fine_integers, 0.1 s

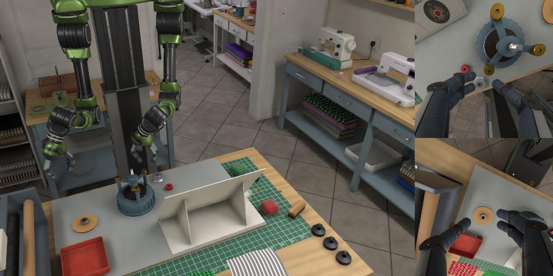R 451 -410 1085, -1 0 -100, -47 88 1, 45, tips 0 -32 145, 12 30 146, -12 30 146. L 480 -68 1055, 1 2 -100, -51 -86 -2, 28, tips 0 23 145, 12 -22 146, -12 -22 146. Base. Camera 1696 -336 1971, -76 35 -55, 42 91 0
45084,-41019,108523,7532,-30417,-82,4491,0,-3161,14530,1151,3039,14627,-1152,3040,14628,47961,-6802,105472,-30132,8244,-12,2801,0,2318,14507,1152,-2198,14640,-1151,-2188,14603,0,0,0

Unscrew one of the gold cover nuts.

45098,-41030,108512,7533,-30420,-94,4517,0,-3182,14534,1152,3048,14604,-1152,3048,14604,52113,-10122,108391,-29639,10236,15,2987,0,2342,14531,1152,-2241,14676,-1151,-2355,14647,3,-17,-2
